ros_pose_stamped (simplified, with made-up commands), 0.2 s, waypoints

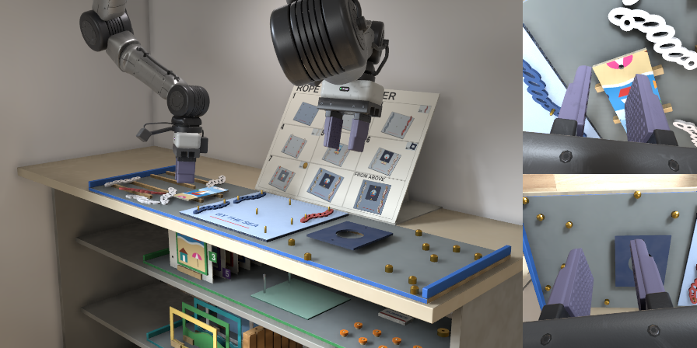R 106 -283 217, -26 -4 -97, -17 99 0, 36. L 138 210 70, -11 -2 -99, 52 85 -7, 33. Base. Camera -747 -977 415, 67 71 -22, 72 -69 0
right_pose: {position: {x: 0.1061, y: -0.2826, z: 0.2171}, orientation: {x: 0.084, y: -0.988, z: 0.012, w: 0.131}}
right_gripper: {position: 0.0361}
left_pose: {position: {x: 0.1379, y: 0.2099, z: 0.0700}, orientation: {x: -0.271, y: -0.961, z: 0.024, w: 0.050}}
left_gripper: {position: 0.0330}
base: {forward: 0.0000, left: 0.0000, turn_left: 0.000}

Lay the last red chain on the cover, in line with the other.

right_pose: {position: {x: 0.1063, y: -0.2824, z: 0.2170}, orientation: {x: 0.084, y: -0.988, z: 0.012, w: 0.131}}
left_pose: {position: {x: 0.1126, y: 0.2743, z: 0.0729}, orientation: {x: -0.292, y: -0.954, z: 0.026, w: 0.062}}
base: {forward: 0.0000, left: -0.0001, turn_left: 0.000}
